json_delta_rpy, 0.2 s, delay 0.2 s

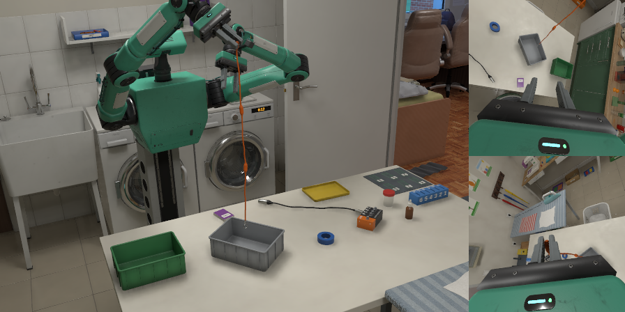R 805 -50 732, 74 39 -55, 9 -87 -49, 10. L 518 76 523, 47 -39 -79, -4 -91 42, 40. Camera 2013 -737 953, -81 44 -38, 50 87 -5

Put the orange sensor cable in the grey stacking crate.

{"right": {"position": {"x": -0.2, "y": -0.4, "z": 0.1}, "grip": 0.00}, "left": {"position": {"x": 0.0, "y": -0.4, "z": 0.7}}}
